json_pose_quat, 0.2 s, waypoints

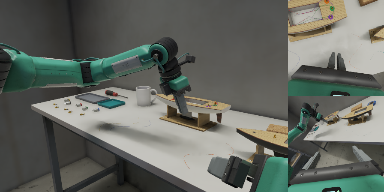R 608 -66 975, -2 90 -43, 89 -18 -42, 110. L 590 432 914, 30 12 -94, 36 -93 0, 8. Camera 477 -300 1153, -2 97 -25, 100 1 -4
{"right": {"position": [0.608, -0.066, 0.975], "rotation": [0.458, -0.719, -0.446, -0.272], "gripper": 0.110}, "left": {"position": [0.590, 0.432, 0.914], "rotation": [0.032, -0.969, -0.182, -0.163], "gripper": 0.008}}

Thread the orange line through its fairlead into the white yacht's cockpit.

{"right": {"rotation": [0.458, -0.719, -0.446, -0.273]}, "left": {"position": [0.584, 0.404, 0.899], "rotation": [0.053, -0.990, 0.014, -0.128], "gripper": 0.009}}
